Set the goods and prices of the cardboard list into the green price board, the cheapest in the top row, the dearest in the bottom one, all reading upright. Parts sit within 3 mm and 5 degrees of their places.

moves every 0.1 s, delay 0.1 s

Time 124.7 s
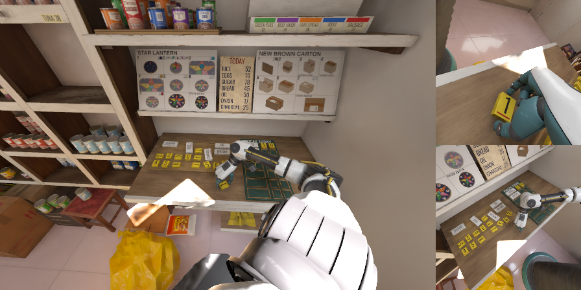C540 R507660361498600499411498454033t515514624i515580625m507543574r490540566l479539560e577595316 E455540

hold
hold
Rt500506500i500495500
hold
Ri500495500
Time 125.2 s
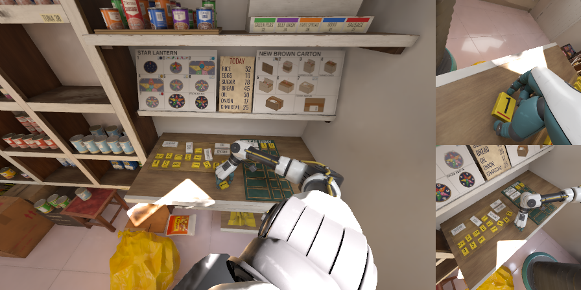C540 R507660361498600499411498454031t515515624i515579625m507543574r490540566l479539560e577594316 E455540

Rt500504500i500495500
Rt500501500i501498500
Rt500505499i501494499m500500499r500500499l500500499
Rt500510498i501490498m500500497r500500497l500500497
Rt501511498i501489498l501500497
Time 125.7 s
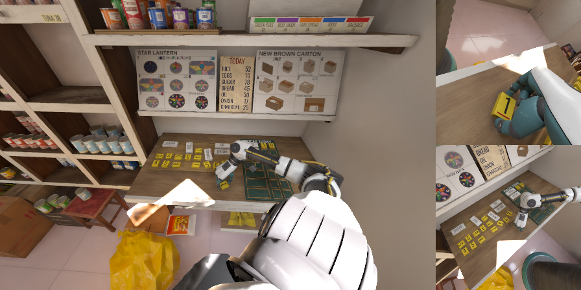C540 R507660361498600499411498454025t515518624i515574625m507543574r490540566l479539559e577594316 E455540

R499496499t501512498i501489498m500500497r500500497
R499492499m500500497r500500497l501501498
R499487499m500500497l500500498
R500483499m500500497r500500497l500500498
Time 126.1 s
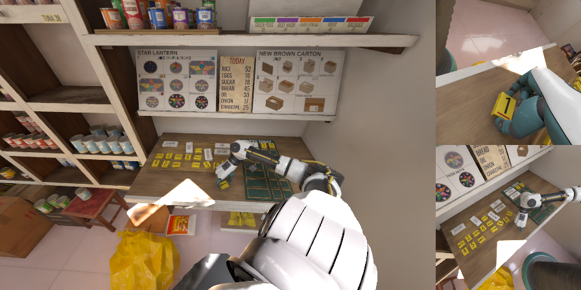C540 R507659361498600499411498454024t515520624i515574625m507544570r491540562l479540556e577593316 E455540

R503481504500502500500m500500497l500500498
R509481513500507500500m500500497r499500497l500501498
R516483524500513500500
R522486531500518499500m500500497r500501498l500501498
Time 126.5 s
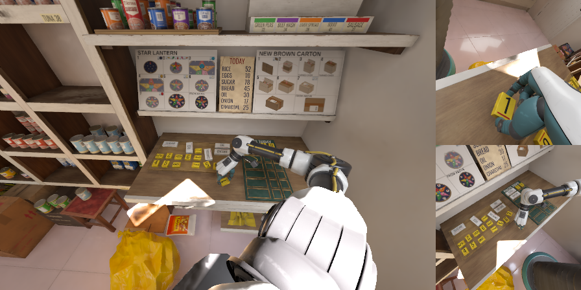C540 R508653363498600499410498457024t515520624i515574625m507544566r490540559l479540553e580584319 E455540

R524490535500521500500
R525494535500521500500
R525497534500521500500m500501499r499501499l500501499
R524499532500520500500
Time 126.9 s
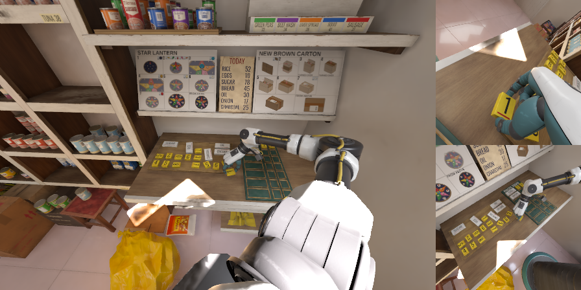C540 R517649376498600499402498481024t515520624i515574625m507544563r490541557l478541551e582570323 E455540

R524499532501521499500
R524499531501521499500r500502499
R525498530501521499500
R524498528500520500500
